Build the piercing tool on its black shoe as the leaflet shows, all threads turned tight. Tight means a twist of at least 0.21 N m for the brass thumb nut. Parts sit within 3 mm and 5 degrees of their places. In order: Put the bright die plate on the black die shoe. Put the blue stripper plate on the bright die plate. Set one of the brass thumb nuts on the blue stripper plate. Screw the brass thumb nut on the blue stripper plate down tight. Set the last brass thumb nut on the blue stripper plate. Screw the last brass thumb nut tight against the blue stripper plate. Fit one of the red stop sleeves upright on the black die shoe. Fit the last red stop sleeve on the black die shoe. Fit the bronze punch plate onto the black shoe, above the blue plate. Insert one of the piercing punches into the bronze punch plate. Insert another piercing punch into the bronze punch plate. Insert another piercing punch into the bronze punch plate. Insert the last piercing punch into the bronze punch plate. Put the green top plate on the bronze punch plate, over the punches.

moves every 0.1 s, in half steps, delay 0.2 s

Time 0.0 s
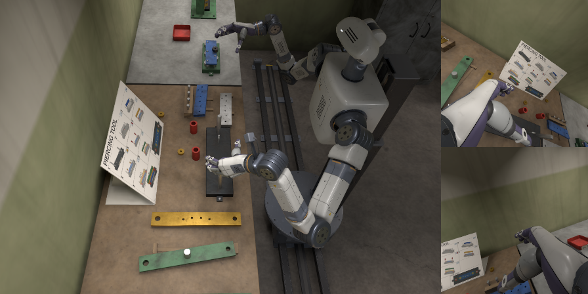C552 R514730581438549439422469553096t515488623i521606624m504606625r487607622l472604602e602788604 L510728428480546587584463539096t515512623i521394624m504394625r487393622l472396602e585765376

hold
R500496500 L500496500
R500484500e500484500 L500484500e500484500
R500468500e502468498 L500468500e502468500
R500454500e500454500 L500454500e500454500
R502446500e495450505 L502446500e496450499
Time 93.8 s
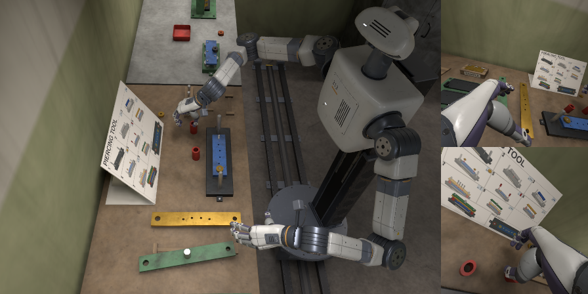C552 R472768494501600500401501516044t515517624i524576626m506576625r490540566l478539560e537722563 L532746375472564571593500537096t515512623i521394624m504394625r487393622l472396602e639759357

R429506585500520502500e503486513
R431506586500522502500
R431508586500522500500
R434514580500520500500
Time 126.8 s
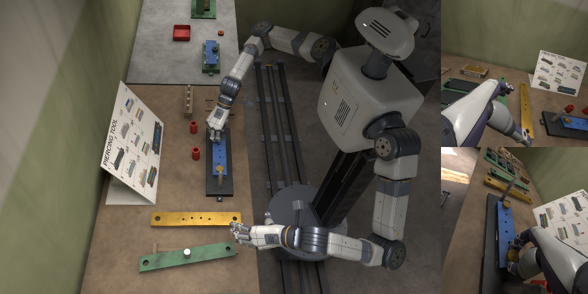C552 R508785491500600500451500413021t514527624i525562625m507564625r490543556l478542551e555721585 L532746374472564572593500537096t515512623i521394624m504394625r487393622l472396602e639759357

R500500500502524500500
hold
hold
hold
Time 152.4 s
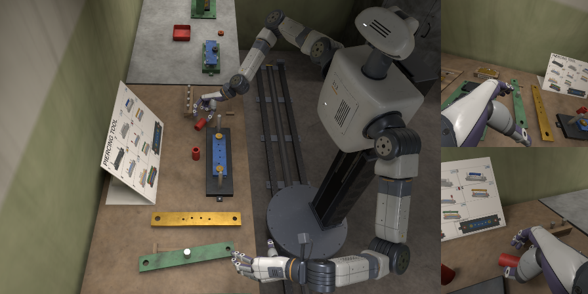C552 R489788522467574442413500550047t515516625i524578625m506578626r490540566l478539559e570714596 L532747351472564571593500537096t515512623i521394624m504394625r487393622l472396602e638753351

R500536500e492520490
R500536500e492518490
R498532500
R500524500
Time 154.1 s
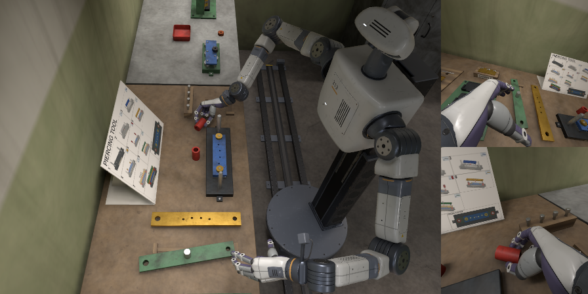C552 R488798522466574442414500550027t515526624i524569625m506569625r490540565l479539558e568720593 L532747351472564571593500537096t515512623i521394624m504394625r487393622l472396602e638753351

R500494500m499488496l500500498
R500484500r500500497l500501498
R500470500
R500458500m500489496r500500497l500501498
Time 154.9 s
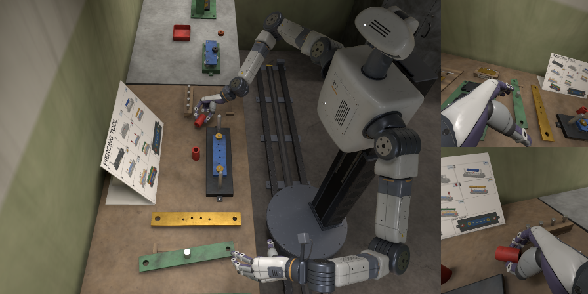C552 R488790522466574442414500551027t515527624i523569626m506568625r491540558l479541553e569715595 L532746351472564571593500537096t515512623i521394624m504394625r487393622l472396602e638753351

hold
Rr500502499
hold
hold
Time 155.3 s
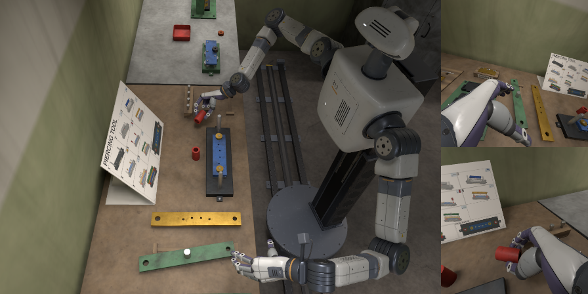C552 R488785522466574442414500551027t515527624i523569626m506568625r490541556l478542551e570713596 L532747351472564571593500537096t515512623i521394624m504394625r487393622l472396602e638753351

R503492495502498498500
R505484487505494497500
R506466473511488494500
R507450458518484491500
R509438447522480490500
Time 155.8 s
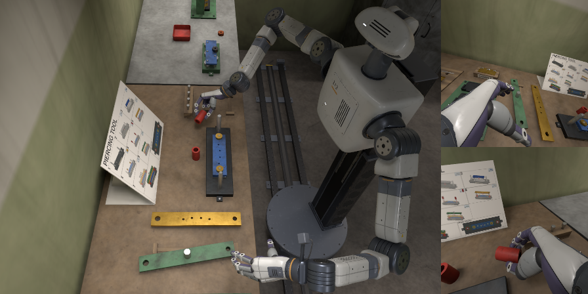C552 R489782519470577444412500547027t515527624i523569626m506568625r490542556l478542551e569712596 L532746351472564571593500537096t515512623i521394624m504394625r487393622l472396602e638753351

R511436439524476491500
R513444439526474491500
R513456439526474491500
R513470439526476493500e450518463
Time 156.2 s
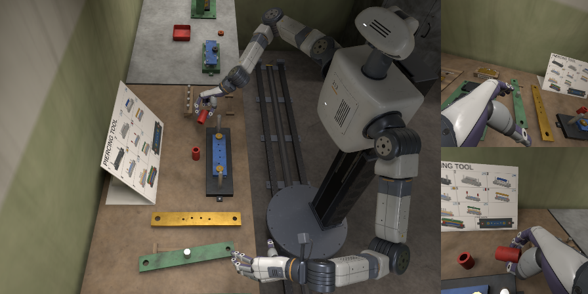C552 R491772509482586453406499534027t515527624i523569626m506568625r490542556l478542551e565711594 L532747351472564571593500537096t515512623i521394624m504394625r487393622l472396602e638753351

R511478437528476494500e444520456
R513484437527476495500e443520449
R513486437527476497500e444518446
R513486437527476497500e443514441
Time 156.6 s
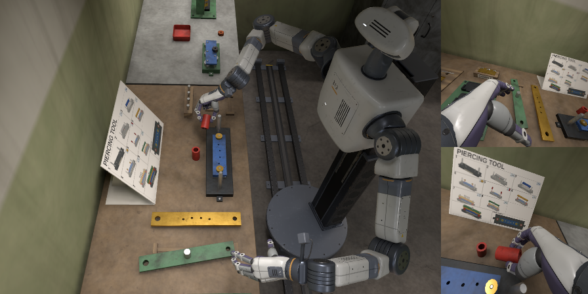C552 R494766497494595469401500517027t515527624i523569626m506568625r490542556l478542551e555715587 L532746351472564571593500537096t515512623i521394624m504394625r487393622l472396602e638753351

R513484439527476499500
R515486438529476500500
R515486438528476502500
R515486436528474504500
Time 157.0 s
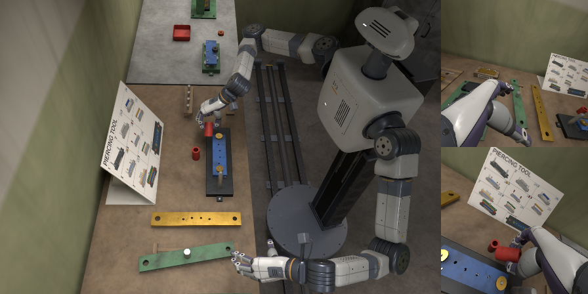C552 R497764485499599488400499500027t515527624i523569626m506568625r490542556l478542551e543718575 L532747351472564571593500537096t515512623i521394624m504394625r487393622l472396602e638753351

R515486438528476504500
R517486438528476504500
R517486438527476506500e461488421
R517488438525476507500t501522493i499487496e466482419
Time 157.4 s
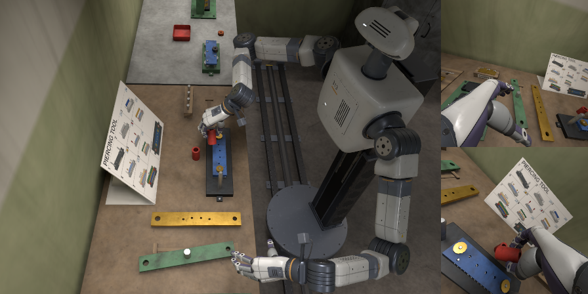C552 R501761473498600508402499482027t516527624i523569626m506568625r490542556l478542551e533720559 L532747351472564571593500537096t515512623i521394624m504394625r487393622l472396602e638753351

R517486438525476509500
R517488438526476512500
R517488438526476512500
R519488439524476511500
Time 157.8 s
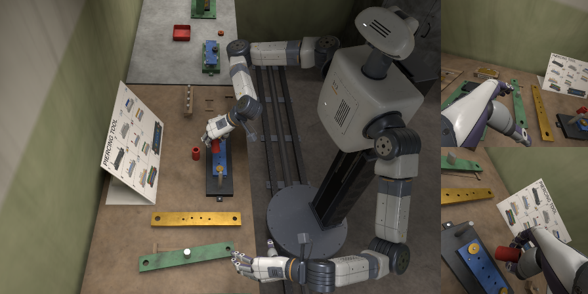C552 R504758461489596526406499465027t515527624i524569625m506568625r490542556l478542551e526717542 L532747351472564571593500537096t515512623i521394624m504394625r487393622l472396602e638753351

R519488439524476513500
R520488441523476515500
R520488441521476515500
R518492440521476517500e498476428
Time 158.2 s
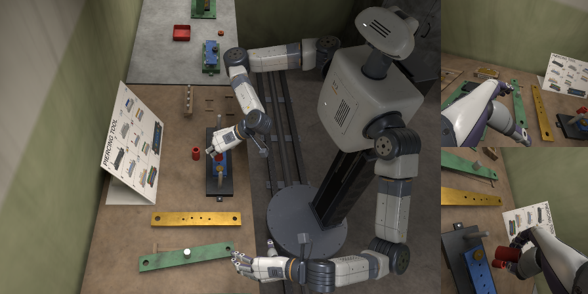C552 R507756447473587542415499447027t515527624i524569625m506568625r490542556l478542551e522713521 L532747351472564571593500537096t515512623i521394624m504394625r487393622l472396602e638753351

R518498444519476516500
R515508456516482513500
R511516468511486508500
R506516483507492506500
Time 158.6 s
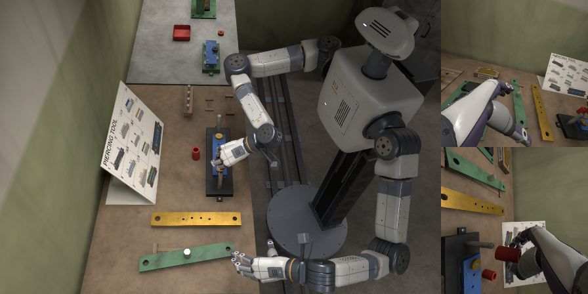C552 R510755437458578547424498435027t515527624i524569625m506568625r490542556l478542551e522710510 L532747351472564571593500537096t515512623i521394624m504394625r487393622l472396602e638753351

R501512494
hold
hold
hold
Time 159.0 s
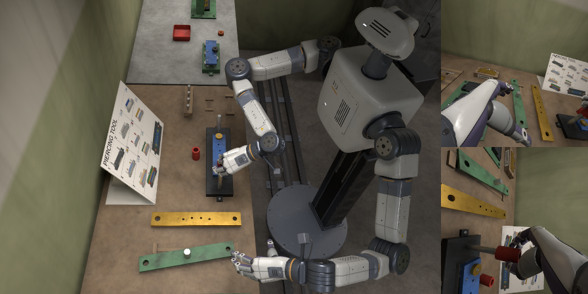C552 R510758434453574549427499431027t515527624i524569625m506568625r490542556l478542551e523711505 L532747351472564571593500537096t515512623i521394624m504394625r487393622l472396602e638753351

R502498498500500502500
R500500498502500502500
R500504500503500505500
R500508500505500505500
R500516500
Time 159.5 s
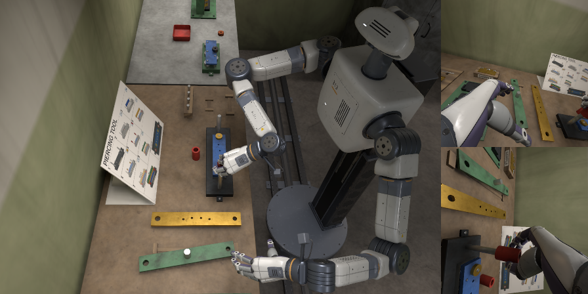C552 R510758433452573549427498431027t515527624i524569625m506568625r490542556l478542551e523711504 L532747351472564571593500537096t515512623i521394624m504394625r487393622l472396602e638753351

R500524500
R500540500
R500552500e507524495
R502560500e507524495
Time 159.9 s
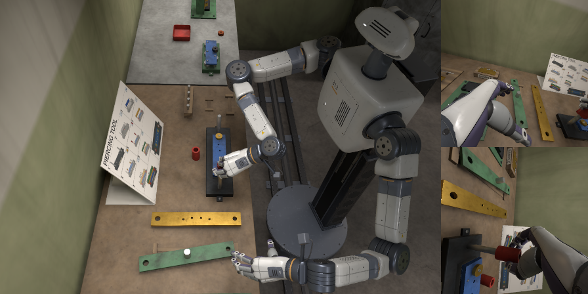C552 R510761433451571550427498431027t515527624i524569625m506568625r490542556l478542551e524713503 L532747351472564571593500537096t515512623i521394624m504394625r487393622l472396602e638753351

R500562500
R502564500
R500560500
R500552500
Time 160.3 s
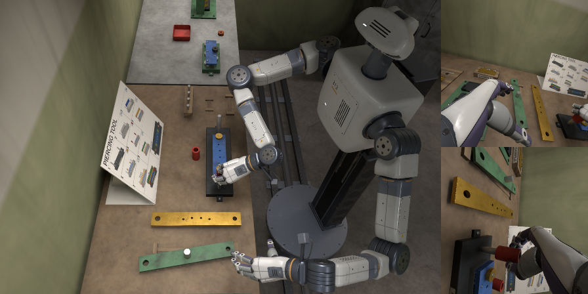C552 R510773434451571550427498431027t515527624i524569625m506568625r490542556l478542551e525718503 L532747351472564571593500537096t515512623i521394624m504394625r487393622l472396602e638753351

R500540500
R501534506500500500500
R499520506t504523493
hold
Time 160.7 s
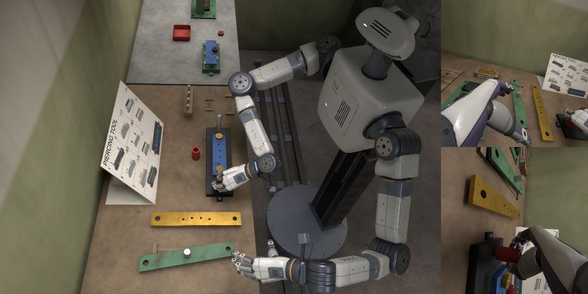C552 R510784433450570551428498431027t514526624i524568625m506568625r490543556l478542551e528724501 L532746351472564572593500537096t515512623i521394624m504394625r487393622l472396602e638753351

hold
hold
hold
R500516508t504518496i499492498m500493498l500500501
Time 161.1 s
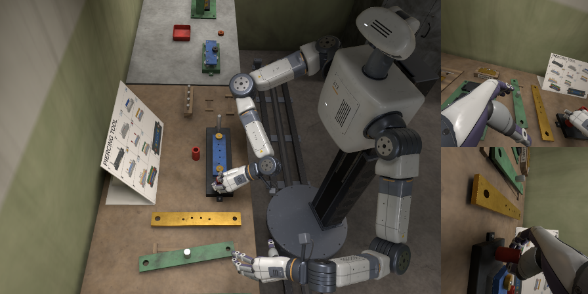C552 R510784432449569551428498431027t513526624i524567625m506568625r490543556l478542551e528725501 L533746351472564571593500537096t515512623i521394624m504394625r487393622l472396602e638753351

Rt501506499i500497499m500498499l500500501
Rt500499500i500501500m500501500l501500500
Rt500497500i500503500m500503500l501500500
R498514510t501496500i500505500m500505500
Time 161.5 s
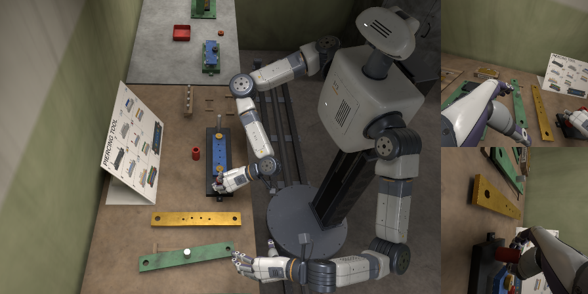C552 R510785432449569551428498431028t513525625i524568625m506568625r490543556l477542551e528725500 L533747351472564572593500537096t515512623i521394624m504394625r487393622l472396602e638753351

Rt501489499i500512500m500512499r500500503l501498503
Ri500509500m500509499r500499504l501498504
Rt501494500m500505500r500498507l502498507
Rt501499500r500499504
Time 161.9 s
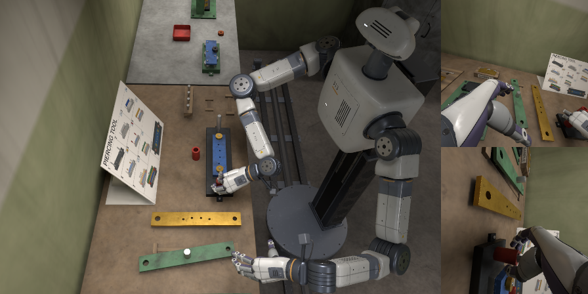C552 R511785432449570550428498431049t514515624i524578625m506579625r490542558l478540553e528725500 L533746351472564572593500537096t515512623i521394624m504394625r487393622l472396602e638753351

Rr500500504l501499505
R491506512r500500502l501500506
R494498509r500500502l500500507
R499488506r500500502l500500507e495488505
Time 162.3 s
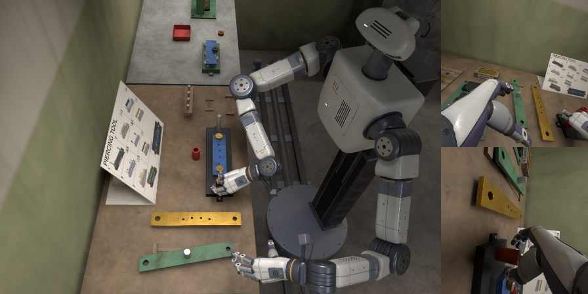C552 R511786432449570551428498430051t515514624i524579625m506579625r490541563l479539557e528726500 L532747351472564572593500537096t515512623i521394624m504394625r487393622l472396602e638753351

R502472500r500499501l499500505e492478500
R507456493l499500504e493478496
R515442485l499500500e493476493
R518432481l500499497e495472487
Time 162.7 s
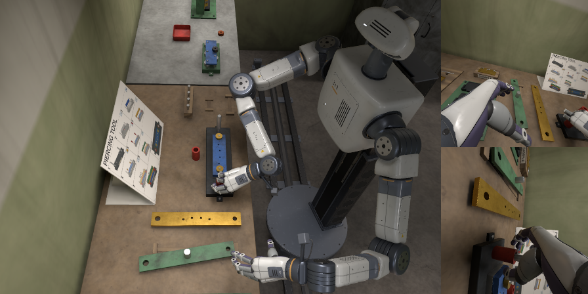C552 R512781432450570550428498431051t515514624i524579625m506579625r490541566l479539565e527722500 L532747351472564571593500537096t515512623i521394624m504394625r487393622l472396602e638753351

R516420483e493464486
R515416487l501499497e493460486
R510430490l500500498
R507454493
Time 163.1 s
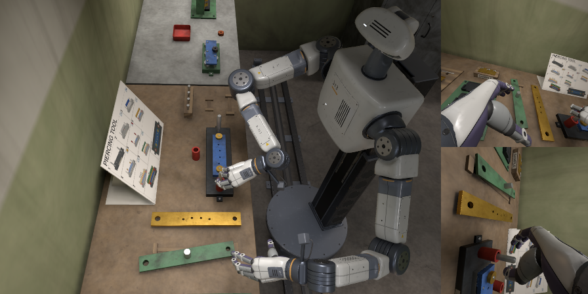C552 R515767428450571550428498431051t515514624i524579625m506579625r490540566l479538562e526718497 L532747351472564572593500537096t515512623i521394624m504394625r487393622l472396602e638753351

R503478496l500501499
hold
hold
hold
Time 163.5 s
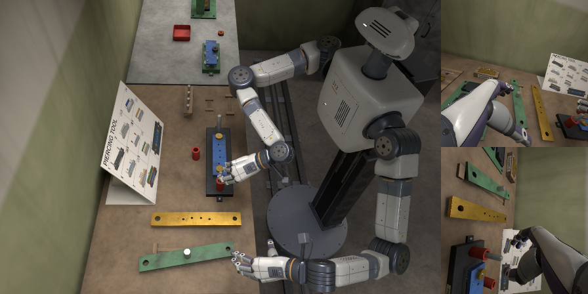C552 R517759427450571550428498431051t515514624i524579625m506579625r490540566l479538560e526713496 L532746351472564571593500537096t515512623i521394624m504394625r487393622l472396602e638753351

R497502504498502498500t500497500i500503500m500503500
R494502509495502495500
R487502522488504489500t500498500
R479502532483504484500
R471504541478506479500
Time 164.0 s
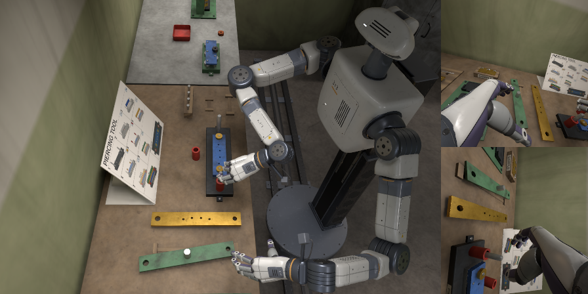C552 R516759428452573549427498432055t515512624i524581625m506581625r490540566l479539560e525713497 L532746351472564572593500537096t515512623i521394624m504394625r487393622l472396602e638753351

R468506546474508476500
R468506548472508476500e495512593
R468506548472508478500e501512596
R467508550472508478500e505508593
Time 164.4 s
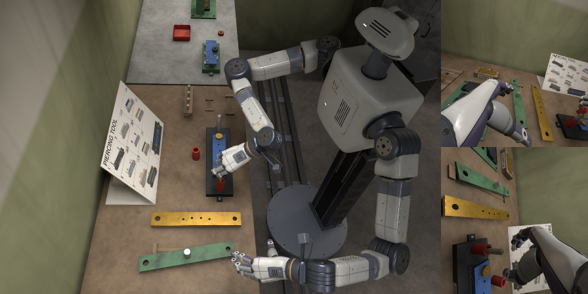C552 R511760435465585539424498435056t515512624i524582625m506582625r490540566l479539560e523716512 L532746351472564572593500537096t515512623i521394624m504394625r487393622l472396602e638753351

R469510551472508478500e511510594
R467510550470510477500
R468510548470510477500 L500500500
R467514550470508477500
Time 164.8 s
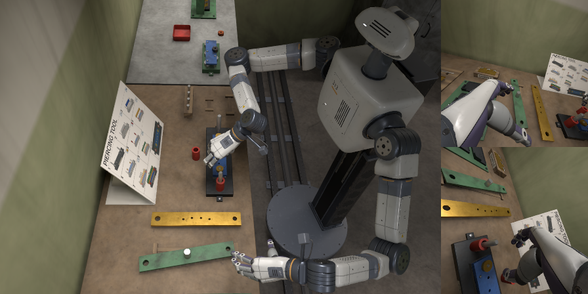C552 R505762445481596522420498440056t515512624i524582625m506582625r490540566l479539560e524718532 L532747351472564572593500537096t515512623i521394624m504394625r487393622l472396602e638753351

R467514550470508479500
R467516550470508479500
R467518550470508479500
R469518551469508481500
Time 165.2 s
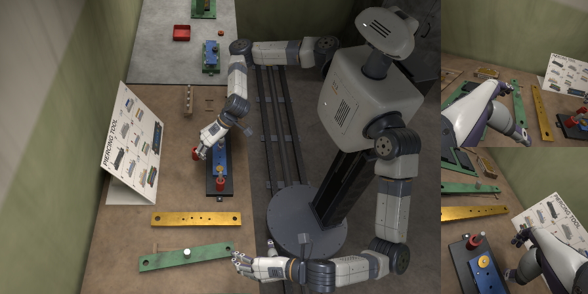C552 R499765454498600501416499446056t515512624i524582625m506582625r490540566l479539560e530721551 L532747351472564572593500537096t515512623i521394624m504394625r487393622l472396602e638753351

R469520551469508481500
R469522551469508481500
R469524551467510481500
R469524551467510483500e533496546
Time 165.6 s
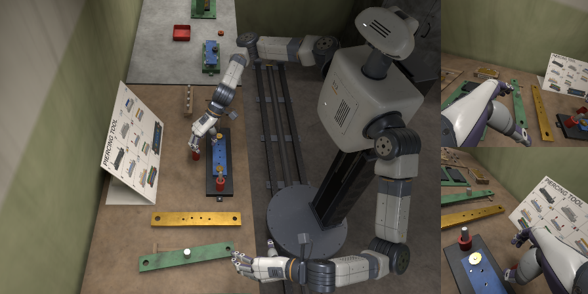C552 R493768464511597479413500450056t515512624i524582625m506582625r490540566l479539560e538722565 L532747351472564572593500537096t515512623i521394624m504394625r487393622l472396602e638753351

R469526551469508483500
R469526551469508483500
R471528549466508485500
R472528547466508485500
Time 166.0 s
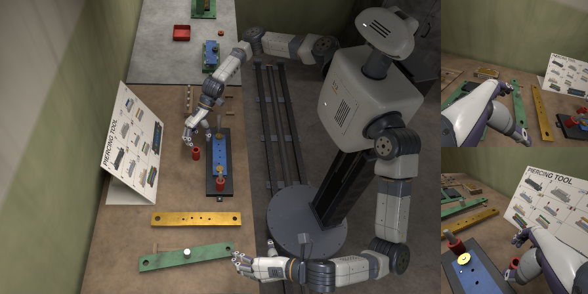C552 R487773474521587456410500456056t515512624i524582625m506582625r490540566l479539560e545722574 L532747351472564571593500537096t515512623i521394624m504394625r487393622l472396602e638753351

R473528541470508488500
R480528529476506489500
R489528514481506492500
R498520502489504496500
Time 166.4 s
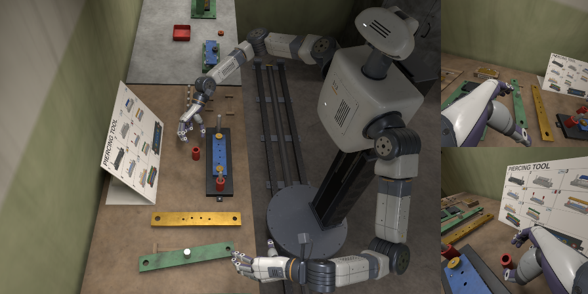C552 R481778483527573437408500461056t515512624i524582625m506582625r490540566l479539560e550727577 L532747351472564571593500537096t515512623i521394624m504394625r487393622l472396602e638753351

R501512496
hold
hold
hold
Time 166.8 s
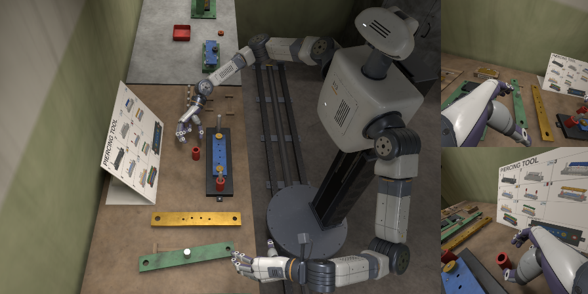C552 R480782484527565429407500464056t515512624i524582625m506582625r490540566l479539560e552732576 L532747351472564571593500537096t515512623i521394624m504394625r487393622l472396602e638753351

R503504496
R504510491
R508518483498498500500
R509524477
R510528473
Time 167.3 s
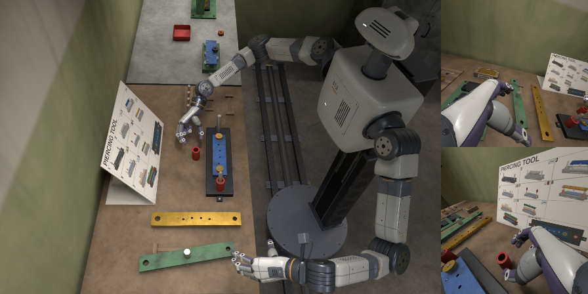C552 R480783484527566430407500464056t515512624i524582625m506582625r490540566l479539560e552733576 L532747351472564571593500537096t515512623i521394624m504394625r487393622l472396602e638753351

R510528473
R509524475
R508520481
R505514487
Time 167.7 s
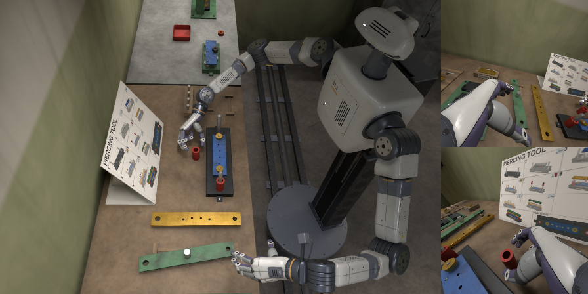C552 R482789478528565429407500463056t515512624i524582625m506582625r490540566l479539560e552736572 L532747351472564571593500537096t515512623i521394624m504394625r487393622l472396602e638753351

R503510495
hold
hold
hold
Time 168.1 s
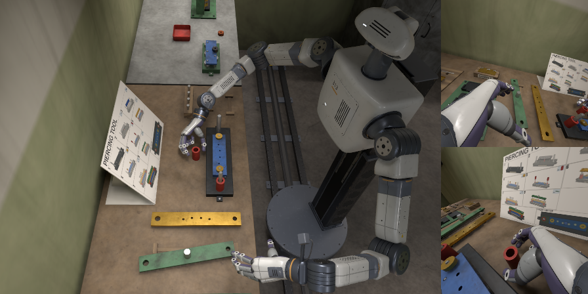C552 R483792475528565429407500463056t515512624i524582625m506582625r490540566l479539560e551738571 L532747351472564571593500537096t515512623i521394624m504394625r487393622l472396602e638753351

Rt500513500i500488500m500488500
hold
Rt500512500i500488500m500488500
Rt500510500i500493500
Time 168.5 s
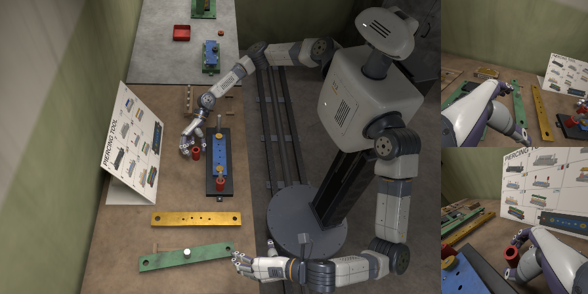C552 R483792475528565429407500463044t515517624i524576625m506576626r490540566l479539560e551738571 L532747351472564571593500537096t515512623i521394624m504394625r487393622l472396602e638753351

Rt500502500m500495500
Rt500499500i499500500m500499500
Rt501508498i499496499m500495498r500500499l500501498
Rt502517495i499492498m500492497r500500497l501500497
Rt502523493i499490497m499489496l501500497
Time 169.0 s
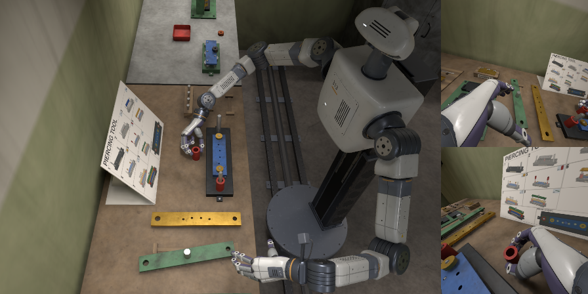C552 R483792475528565429407500463030t515523625i524569626m506569626r490540566l479539560e551738571 L532747351472564571593500537096t515512623i521394624m504394625r487393622l472396602e638753351

Rr500500497l501500497
R500496500t502522494i498489497m499488496r500500497
R500494500l500500498
R498484500r500500497l500500498e493484505
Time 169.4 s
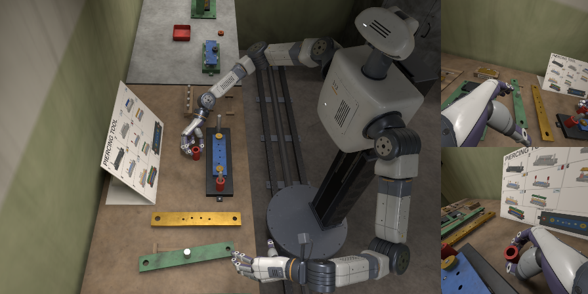C552 R483792475528565429407500463027t515526624i524567625m506568625r490540563l479539557e551738571 L532747351472564571593500537096t515512623i521394624m504394625r487393622l472396602e638753351

R498472500t502522493l500500498
R498468500r500501497l500501498
R502476500
R500484500
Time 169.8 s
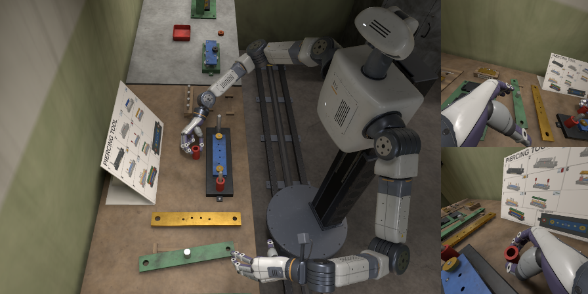C552 R483788475528565429407500463027t515526624i523567625m506568625r491540559l479539554e550735572 L532747351472564571593500537096t515512623i521394624m504394625r487393622l472396602e638753351

Rr499501499l500501498
R500496500
hold
Rt501522493r500501499l500501499
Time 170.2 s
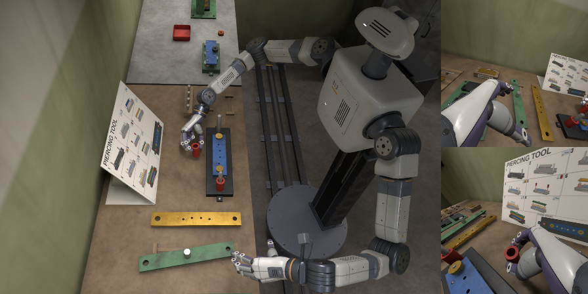C552 R483786475528565429407500463027t515526624i523567625m506568625r490541557l479540552e550734573 L532747351472564571593500537096t515512623i521394624m504394625r487393622l472396602e638753351

R504494503
R507488507
R516470520502504500500
R527448536502506502500
